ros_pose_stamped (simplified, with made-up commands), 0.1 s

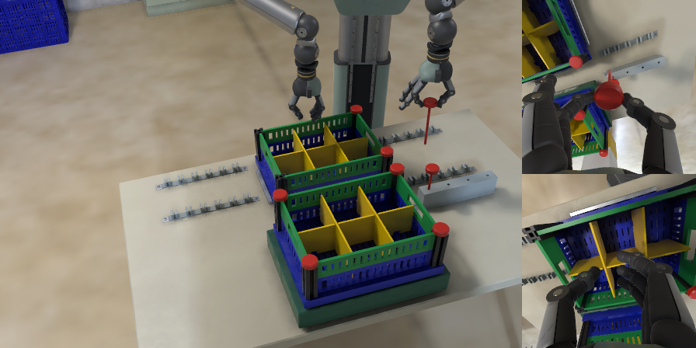R 467 -214 238, 0 0 -100, -17 99 0, 24, tips 0 -22 145, 23 20 147, 0 20 147, -23 19 147. L 576 157 355, 0 1 -100, 5 100 1, 33, tips 0 26 144, 23 -81 144, 0 -25 145, -23 -84 143. Base. Camera 2025 -174 1314, -75 -10 -65, -8 99 -6
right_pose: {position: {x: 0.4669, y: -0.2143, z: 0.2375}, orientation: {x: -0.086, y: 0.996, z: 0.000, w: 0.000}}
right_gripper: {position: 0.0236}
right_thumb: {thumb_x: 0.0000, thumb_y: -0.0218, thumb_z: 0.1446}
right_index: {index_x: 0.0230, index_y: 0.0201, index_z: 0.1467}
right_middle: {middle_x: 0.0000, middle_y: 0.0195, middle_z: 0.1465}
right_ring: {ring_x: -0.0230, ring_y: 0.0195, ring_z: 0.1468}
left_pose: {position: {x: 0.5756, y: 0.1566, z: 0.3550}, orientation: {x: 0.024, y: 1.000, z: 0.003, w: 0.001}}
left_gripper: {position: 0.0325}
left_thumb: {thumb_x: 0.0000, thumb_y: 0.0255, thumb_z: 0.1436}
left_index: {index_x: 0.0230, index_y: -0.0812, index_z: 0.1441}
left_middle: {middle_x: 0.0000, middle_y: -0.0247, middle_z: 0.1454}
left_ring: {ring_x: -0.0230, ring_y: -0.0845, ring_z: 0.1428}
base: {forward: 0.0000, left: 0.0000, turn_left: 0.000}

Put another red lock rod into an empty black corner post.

right_pose: {position: {x: 0.4674, y: -0.2166, z: 0.2368}, orientation: {x: -0.086, y: 0.996, z: 0.001, w: 0.000}}
right_gripper: {position: 0.0240}
right_thumb: {thumb_x: 0.0000, thumb_y: -0.0218, thumb_z: 0.1447}
right_index: {index_x: 0.0230, index_y: 0.0205, index_z: 0.1463}
right_middle: {middle_x: 0.0000, middle_y: 0.0194, middle_z: 0.1461}
right_ring: {ring_x: -0.0230, ring_y: 0.0194, ring_z: 0.1465}
left_pose: {position: {x: 0.5758, y: 0.1544, z: 0.3550}, orientation: {x: 0.024, y: 1.000, z: 0.004, w: 0.001}}
left_gripper: {position: 0.0176}
left_thumb: {thumb_x: 0.0000, thumb_y: -0.0122, thumb_z: 0.1237}
left_index: {index_x: 0.0230, index_y: -0.0808, index_z: 0.1443}
left_middle: {middle_x: 0.0000, middle_y: 0.0284, middle_z: 0.1094}
left_ring: {ring_x: -0.0230, ring_y: -0.0888, ring_z: 0.1398}
base: {forward: 0.0047, left: -0.0275, turn_left: 0.002}
